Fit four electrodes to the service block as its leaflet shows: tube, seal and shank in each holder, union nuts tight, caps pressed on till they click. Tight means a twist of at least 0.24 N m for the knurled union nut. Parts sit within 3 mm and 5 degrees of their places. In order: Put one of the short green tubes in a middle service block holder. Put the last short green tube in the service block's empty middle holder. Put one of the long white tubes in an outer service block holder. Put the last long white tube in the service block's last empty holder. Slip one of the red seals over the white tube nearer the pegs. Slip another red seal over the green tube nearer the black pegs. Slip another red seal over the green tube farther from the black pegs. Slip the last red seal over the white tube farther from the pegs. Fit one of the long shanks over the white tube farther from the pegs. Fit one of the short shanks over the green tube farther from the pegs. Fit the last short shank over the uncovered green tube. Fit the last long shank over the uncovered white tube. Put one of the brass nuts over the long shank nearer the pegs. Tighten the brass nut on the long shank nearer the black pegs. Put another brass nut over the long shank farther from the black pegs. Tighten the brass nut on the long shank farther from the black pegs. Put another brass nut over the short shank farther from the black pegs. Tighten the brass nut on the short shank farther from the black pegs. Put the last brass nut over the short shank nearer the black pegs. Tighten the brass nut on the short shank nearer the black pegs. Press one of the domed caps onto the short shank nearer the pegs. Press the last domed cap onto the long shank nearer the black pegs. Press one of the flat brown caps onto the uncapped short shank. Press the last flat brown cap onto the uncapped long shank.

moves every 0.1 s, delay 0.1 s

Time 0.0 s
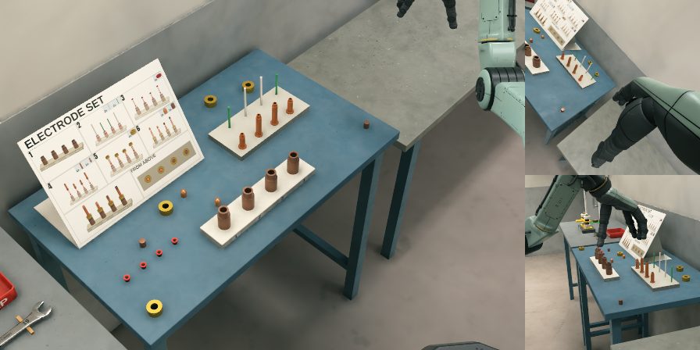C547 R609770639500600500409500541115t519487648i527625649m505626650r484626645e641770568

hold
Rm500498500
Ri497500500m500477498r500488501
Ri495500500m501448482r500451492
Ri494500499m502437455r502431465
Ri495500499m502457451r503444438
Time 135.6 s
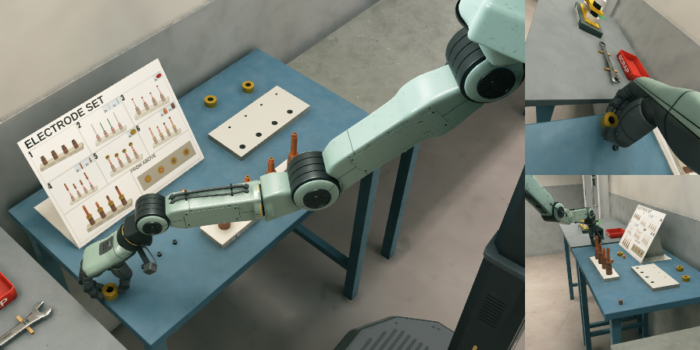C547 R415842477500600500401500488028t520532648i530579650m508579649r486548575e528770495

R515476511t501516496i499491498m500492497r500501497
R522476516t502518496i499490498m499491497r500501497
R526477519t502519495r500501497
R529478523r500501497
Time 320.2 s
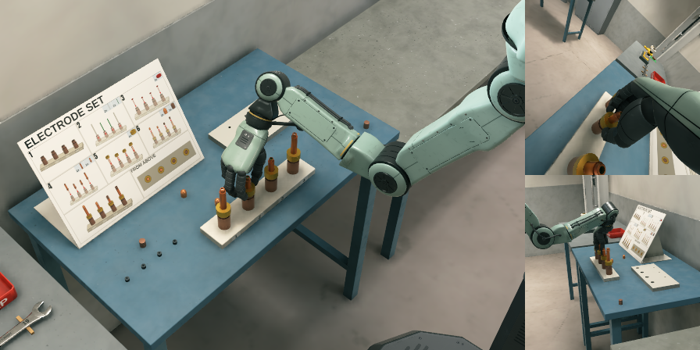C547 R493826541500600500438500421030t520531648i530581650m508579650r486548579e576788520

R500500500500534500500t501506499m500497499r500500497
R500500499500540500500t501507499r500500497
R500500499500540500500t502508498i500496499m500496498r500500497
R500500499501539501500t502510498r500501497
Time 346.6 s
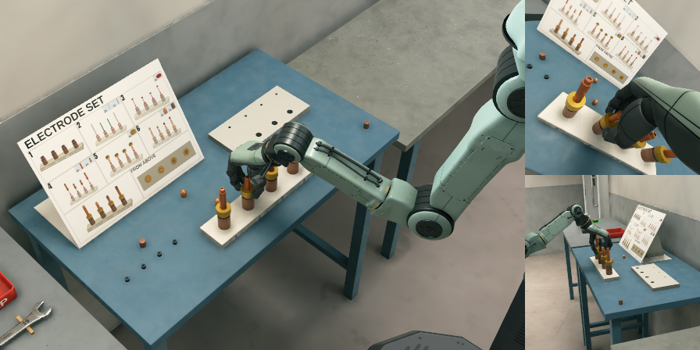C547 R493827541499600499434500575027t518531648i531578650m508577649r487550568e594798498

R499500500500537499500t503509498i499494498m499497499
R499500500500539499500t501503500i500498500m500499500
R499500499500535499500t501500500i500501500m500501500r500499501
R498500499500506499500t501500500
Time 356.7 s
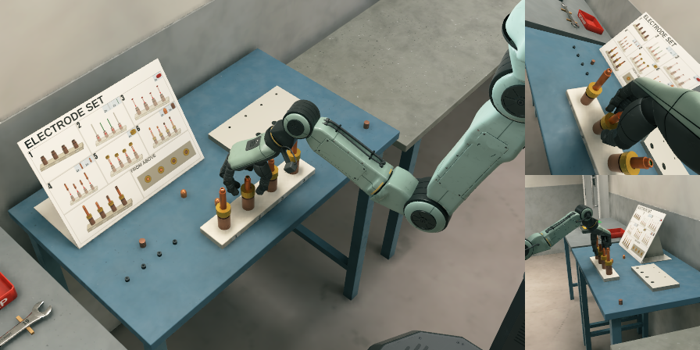C547 R493827541501600500400501508040t519526648i531585650m508586650r487549579e594798504

R500500501499465500500
R500500500499463500500t500501500i500499500m500498500
R500500500499462500500t500504500i500496500m500495500
R500500501499464500500t500504500i500496500
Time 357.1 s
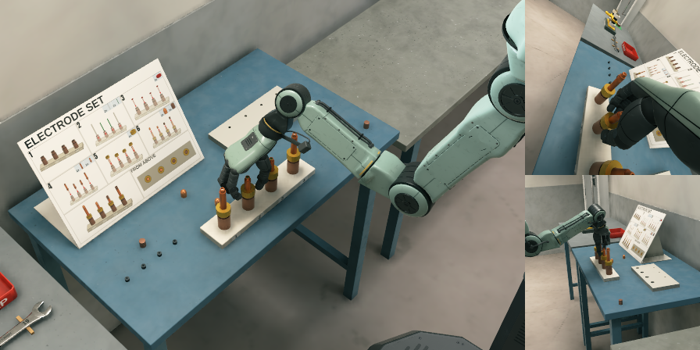C547 R493827541500600500411500455039t519526649i531585650m508585650r487549579e586794513

R500499501500477500500t500504500i500496500m500495500
R500499500500492499500t500504500i500496500m500495500
Rt500499500i500501500m500495500
Ri500501500m500495500
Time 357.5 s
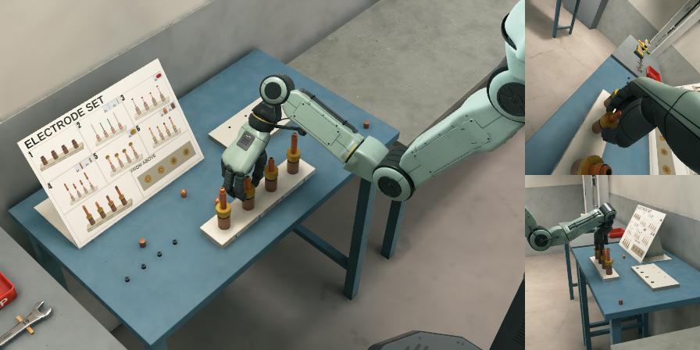C547 R493827541500600500432500427030t520530649i531581650m508579650r487549579e579789519

R501500500500502500500t501506499i500497499m500498499
R501500500500508500500t501515497i499492498m500494497r500500497
R501500500500515500500t502520495i499490498m500492496
R500500500500518500500t503522494i499490497m500489495r500500496
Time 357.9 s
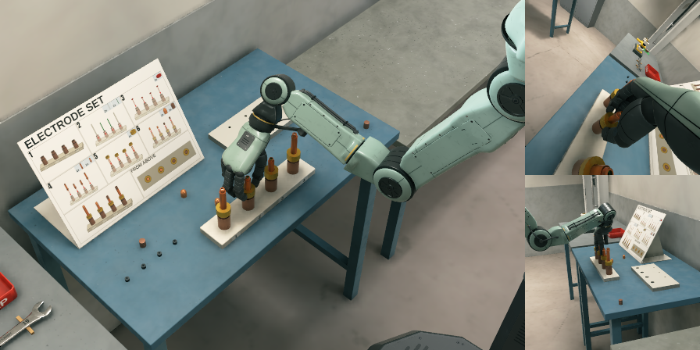C547 R493827541500600500428500431028t519531648i531580649m508577650r487549579e580790518

R500500500500518500500t504523494i499489497m499488495r500500497
R500500500500518500500t507526492i498489497m499486494r500500497
R500500500500518500500t509529491i497488497m499485494r500500497
R500499499500518501500t510529490i497487496r500501497
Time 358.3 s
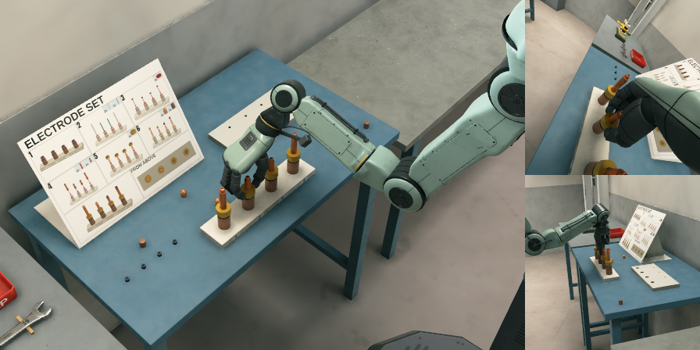C547 R493827541501600500412500453025t515533648i532578649m508576649r487549574e585793513

R500499499501517501500r500501497
R500499499501511500500t513529490r500501497
hold
Rt517529491i497486496m499486494r500501498
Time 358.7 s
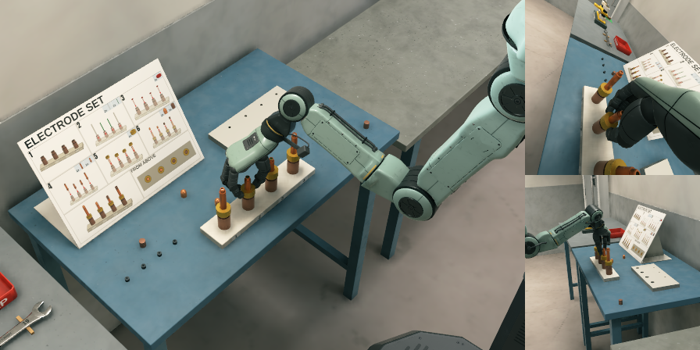C547 R493827541500600500404500473024t511534647i531578649m508576649r487550570e590796509

R500499500500501500500
R500499499500503500500t518529491r500501498
R500499499500509500500
R500500499500516500500t519529490
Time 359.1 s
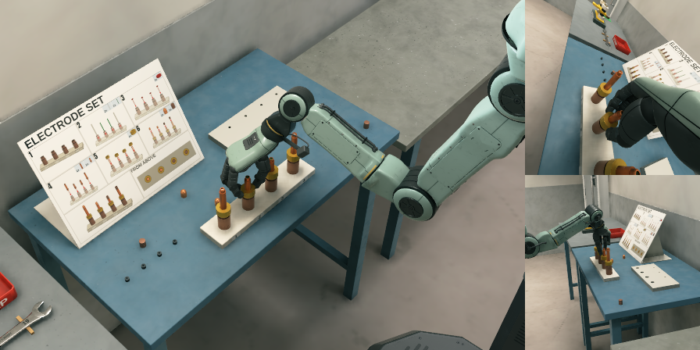C547 R493827541500600500403500474024t512534647i531578650m507576649r487551568e590796509

R500499499500519500500
R501499497500519500500t519529490i497484495m500491496
R501499495500519500500
R500499495500518500500t520529490i497483494m500494498
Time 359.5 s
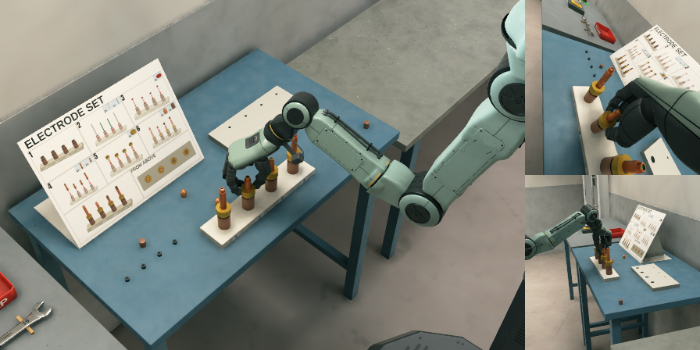C547 R493827542500600500400500499021t513535647i531579650m507571647r487551567e593797506

R500499495500511500500
hold
hold
Rt514523493i497487496m500494497
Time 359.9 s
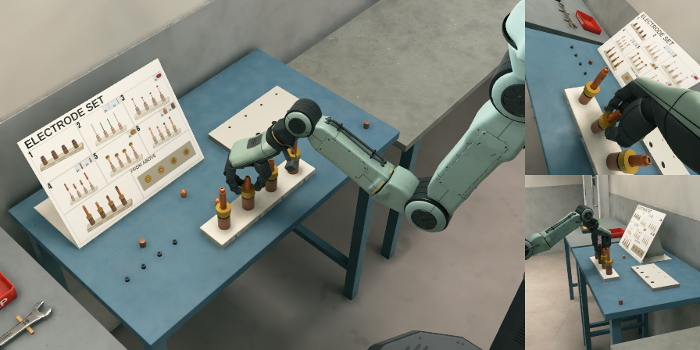C547 R493827542500600500401500515022t514535648i532579650m507573648r487551567e595798503

Rt505508499i499496499m500498499
Rt500499500i500501500m500501500
R499500496
Rt502500500i500501500
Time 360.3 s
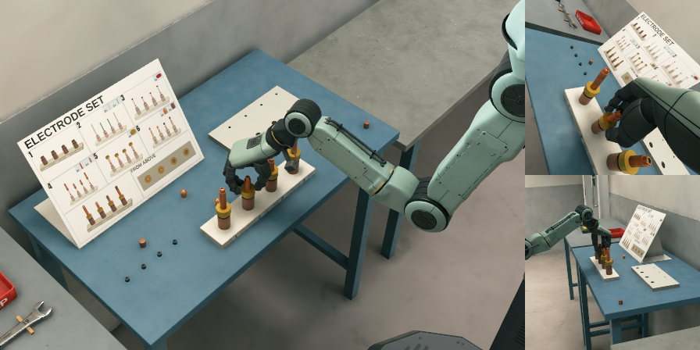C547 R493827542500600500401500515025t512532648i532580650m507575648r487551567e595798503

Rt502500500i500501500m500501500
Rt502498500i500503500m500502500
Rt505495500i500506500m500509500r500499504
Rt507494500m501511500r500498506
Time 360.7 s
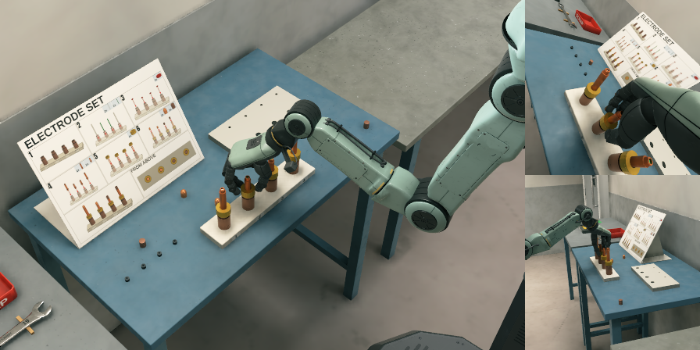C547 R493827541500600500401500515031t513530648i532582650m507577649r487551567e595798503

Rt507496501i499502500m501508501r500499506
R500500500500499499500t503499501m501502501r500499507
R500500500500491499500t500501501r500499506
R500500500500482500500t500503500i500498500r500499505
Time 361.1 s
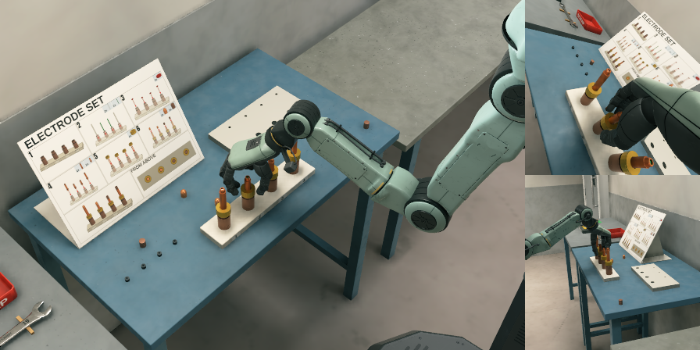C547 R493827541500600500401501513042t520525649i531586650m508586650r487549576e595798503

R500500501500478500500t500506500i500495500m500496500
R500500501500479500500t500506500i500495500m500495500
R500500500500487500500t500505500i500495500m500495500
Rt500499500i500495500m500495500
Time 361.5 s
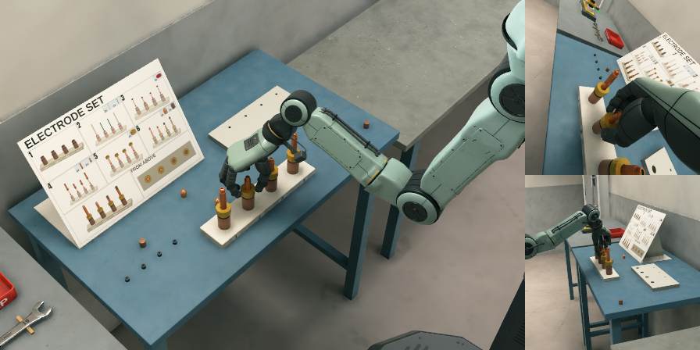C547 R493827541500600500402500483032t520530649i531581650m508582650r487548580e591796507

Ri500499500m500495500
Rm500495500
R500500500500502500500t500506499i499496499m500499499
R501500501500510500500t501515497i499492498m500496498r500500497
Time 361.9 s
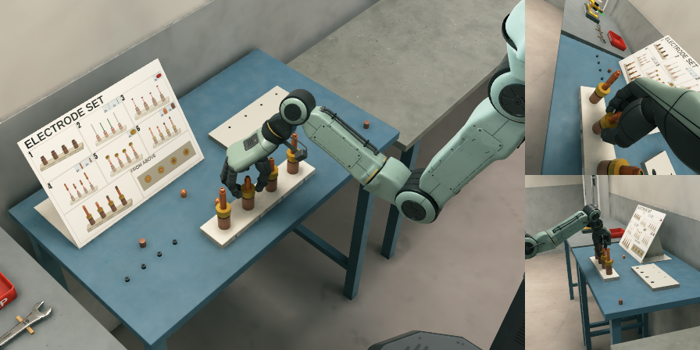C547 R493827541500600500402500481031t520528649i531580650m508577650r487548580e591796508

R501500500500518500500t501517496i499492498m500495497r500500496
R500499500500522500500t502518496i499490498m500492497
R500499500500523500500t504521495i498489497m500490496r500500497
R500499500500523501500t507524494i498488497m499489496r500500497
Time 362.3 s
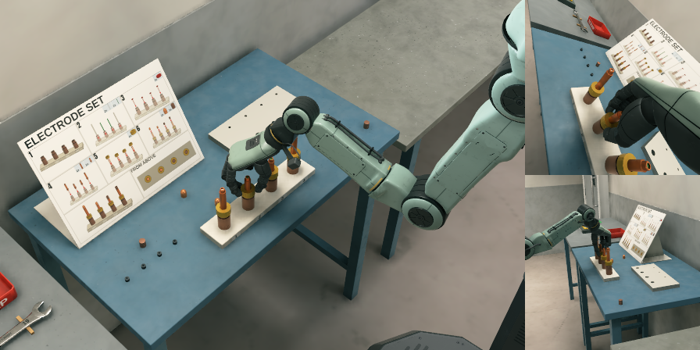C547 R493827541501600500400501509027t516531648i531577650m508578649r487548576e594798505

R500499500501522501500t509527492i497487496m499488495r500500497
R500499500501522500500t511530490i497486495m499487494r500501497
R499499501501522500500t512530490i497485495m499486494r500501497
R500499501500514500500t513530490r500501497
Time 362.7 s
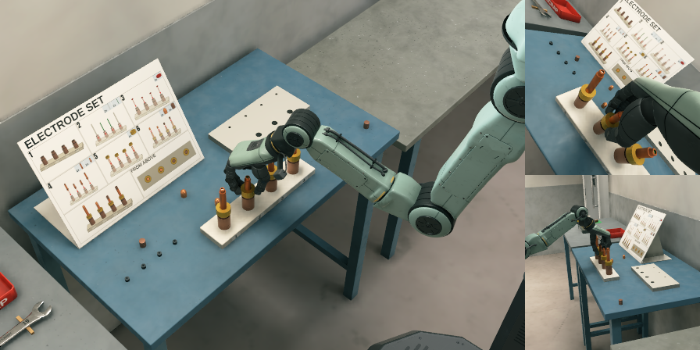C547 R493827540500600500409500541025t513533648i531576650m508578649r487549572e597799501

R500499502500505500500t516530490m499485494r500501497
hold
hold
R500499502500508500500t518530490m500484494r500502499
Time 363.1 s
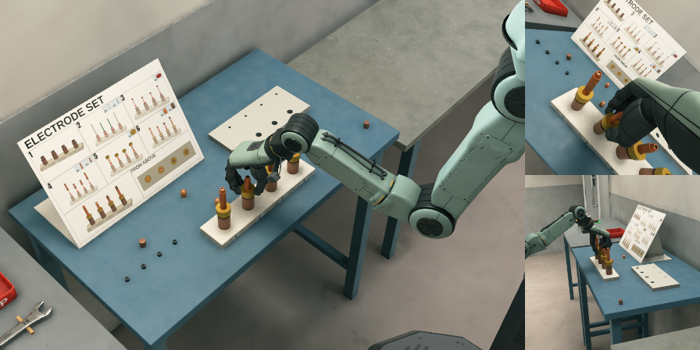C547 R493827540500600500412500548024t512533648i532575650m507578649r487550568e597799500

R500499502500515500500
R500499502501517500500
R499499500500517500500t518531489i496484494m500487494
R498500499500518499500
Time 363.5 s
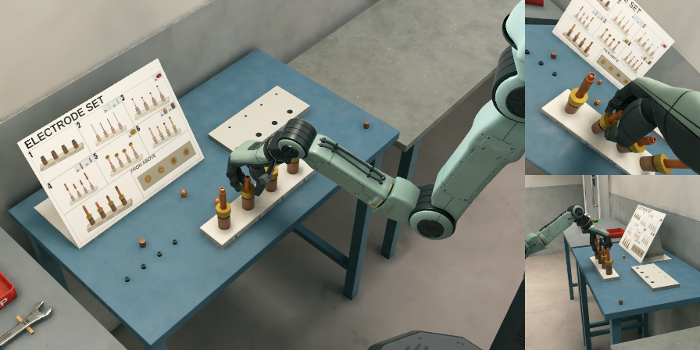C547 R493827541500600500423500564023t514533648i532577650m507574649r487552567e596799499

R498500498500516499500
R498499498500510500500t520532489m499490496
hold
Rt524532489i496483494
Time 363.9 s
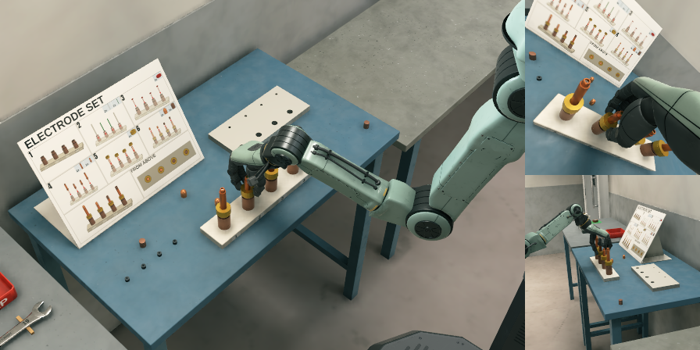C547 R493827541500600500435500576023t511533648i532576650m507575648r487552567e594798498

hold
R498500498500503500500
R496500496500509500500i496481493m500496498
R495500496499515500500
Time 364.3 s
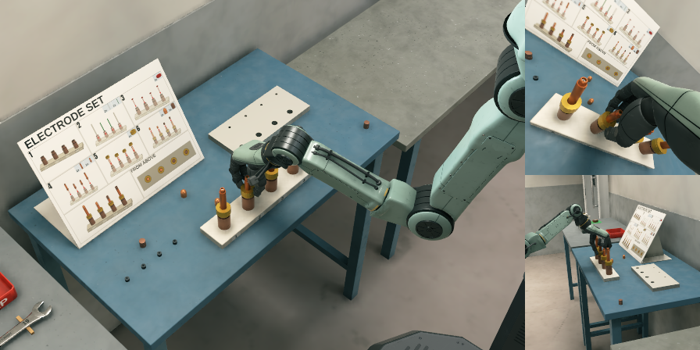C547 R494827542500600501438499579020t514534648i531578650m507570647r487552567e594798498

R495500496499517500500
R495499496500518500500
R494499496500519500500
R495500497500518500500
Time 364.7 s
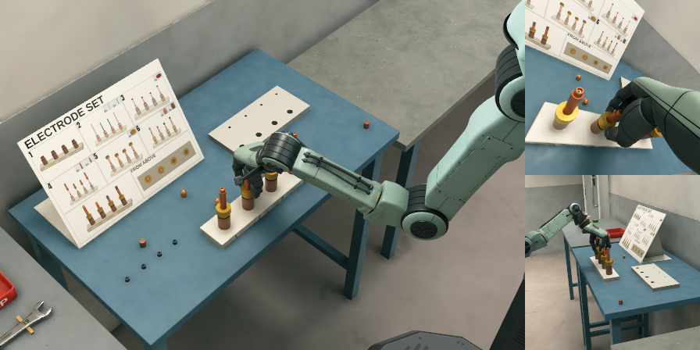C547 R494827541500600501460499592022t515533648i531578650m507572647r487552567e591797497

R495500498499511500500
hold
hold
R495500498500501500500t515524492i497484495m500495498
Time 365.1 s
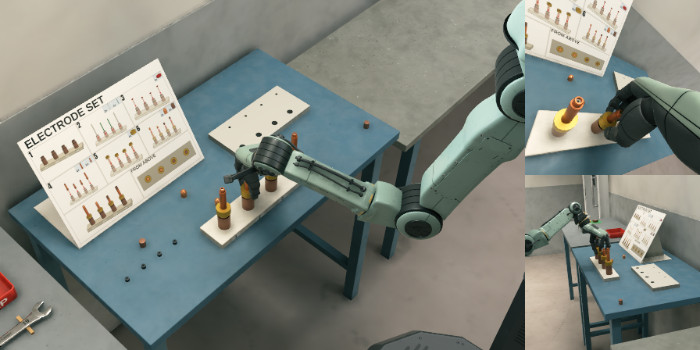C547 R494827541500600500472500596023t515534648i531579650m507573648r487552567e587796497

Rt506508499i499495499m500498500
Rt500499500i501500500m500501500
Ri501501500
R496500498t502500500i500501500m500501500
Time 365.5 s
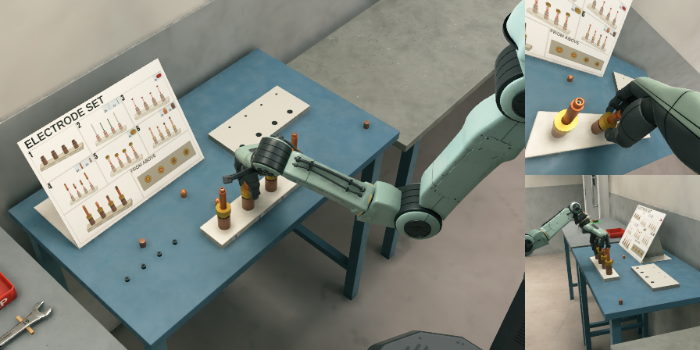C547 R494827541500600501473499596026t512531648i531579650m507574648r487552567e587796497

Rt503500500i500501500m500501500
Rt503499500i500503500m500502500
Rt504495500i500506500m500507500r500498503
Rt505495500m501510501r500497507
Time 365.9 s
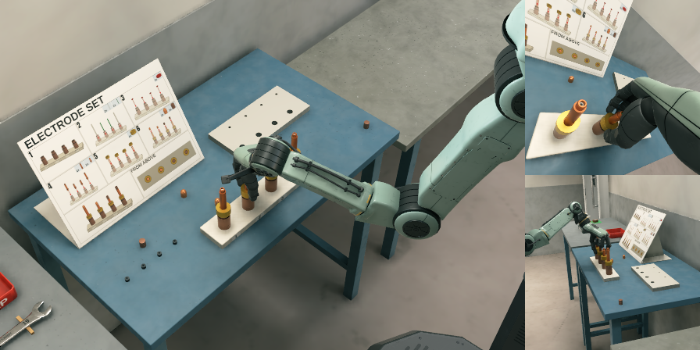C547 R493827541500600501473499596032t514529648i531582650m507578648r487552567e586796497

Rt504497500r500497508
R500500500500498499500t502500500m501503501r500499507
R500500500500485499500m501499500r500500505
R500500500499472500500t501501500r500500503
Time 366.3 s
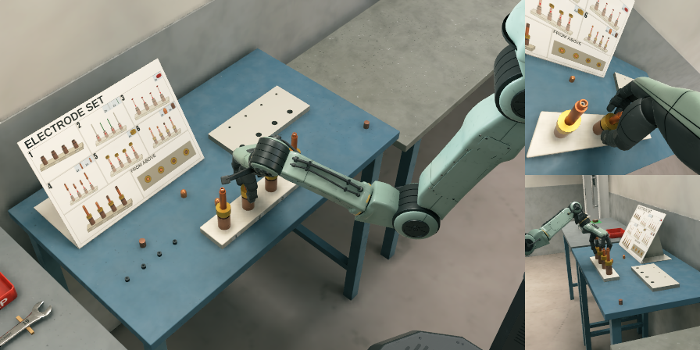C547 R492827541501600500468500595042t519525648i531586650m508587650r487549577e586796497

R502500501499467500500
R501500501500467501500r500500501
R501501500500468501500
R500500500500470501500i500498500
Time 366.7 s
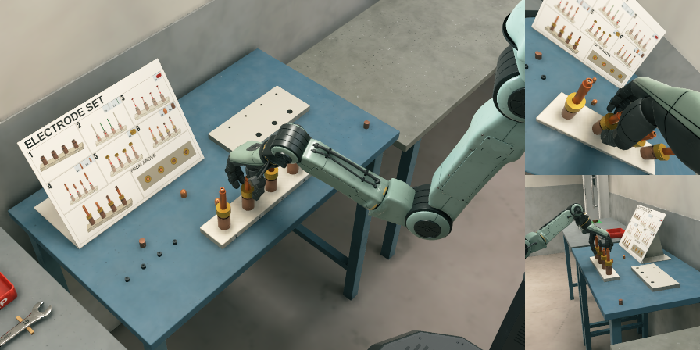C547 R493827541501600500427500569041t519526648i531586650m508585649r487549579e594798498

R500500500500470500500t500504501i500494500m500496501
R500500500499472500500
R500500501499484501500t500505500i500494500m500495500
R501500501500495501500t500501500i500494500m500494500
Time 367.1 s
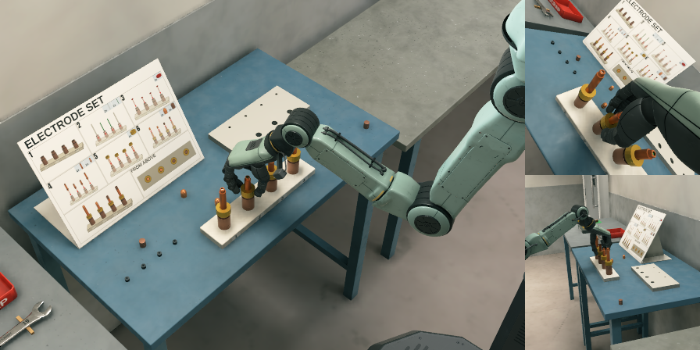C547 R493827541500600500406500533033t520528649i531580650m508582650r487549580e596799501

Ri500494500m500494500
Ri500499500m500495500
R500501500499501500500t500507499i499496499m500498499
R501500500499508500500t501518496i499491497m499494497r500500498
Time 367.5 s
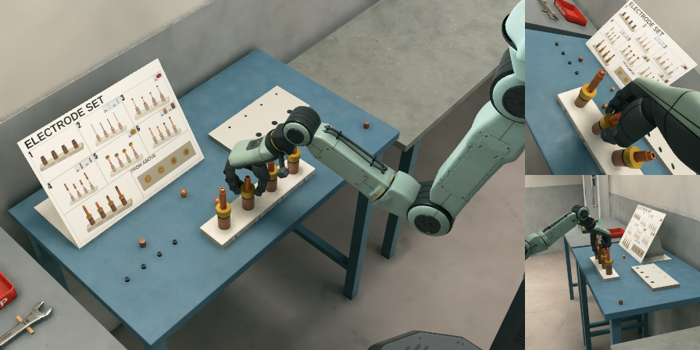C547 R493827541500600500405500532030t520528649i531578651m508577651r487549580e596799501

R501500500500515500500t502528492i498486496m499489495r500500496
R500500500501518500500t503524493i498487496m499490495
R500500500500518500500t505525493m500489495r500500497
R500500500500518500500t508527492i497486496m500487495r500500497
